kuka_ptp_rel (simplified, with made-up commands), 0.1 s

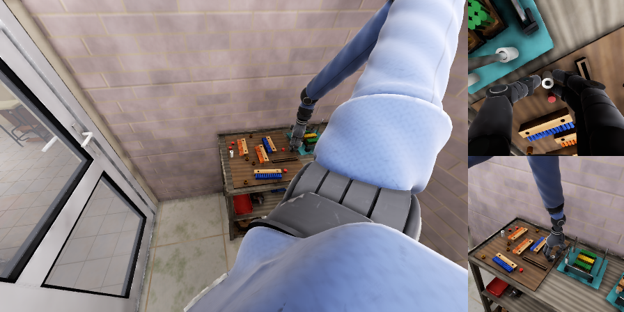R joints -12 120 -48 101 -25 19 -10, 369 -895 55, 0 0 -100, -37 93 0, 19, tips 0 -21 177, 15 20 178, -15 21 178. Torso joints 716. Base. Head -46 44. Camera 110 -69 735, 49 -51 -70, -72 -69 0

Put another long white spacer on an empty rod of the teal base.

GRIP(10.0)
SET_thumb({thumb_x 0.0, thumb_y 1.9, thumb_z 0.0})
SET_index({index_x 0.0, index_y -2.5, index_z 0.0})
SET_middle({middle_x 0.0, middle_y -2.5, middle_z 0.0})
